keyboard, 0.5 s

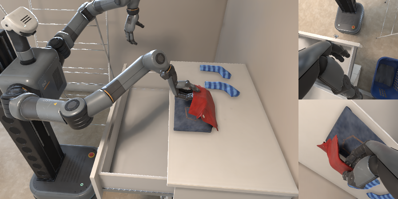R 192 606 720, 98 16 -8, -16 99 1, 8, tips 17 39 121, 25 64 124, 6 63 124, -14 61 121. L -73 580 1204, 43 79 42, 56 -61 56, 90, tips 16 7 124, 28 -100 125, 6 -100 125, -17 -100 121. Camera 931, 0 67 74, 100 1 0

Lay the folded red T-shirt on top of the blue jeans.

R> a45 f64 w4 i1 j15 x8 thumb 0 -3 2 index 0 1 1 ring 0 1 1 L> x1
